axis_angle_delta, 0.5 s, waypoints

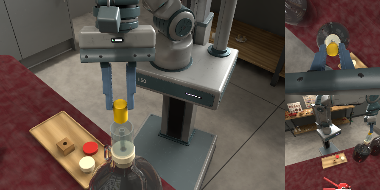R 634 116 431, 28 15 -95, 49 -87 1, 23. Camera 942 305 754, -68 -33 -65, -43 90 0

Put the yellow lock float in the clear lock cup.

position: 0.5 0.8 -0.4; rotation: 0.14 -0.29 0.95 1.0; gripper: 2.0
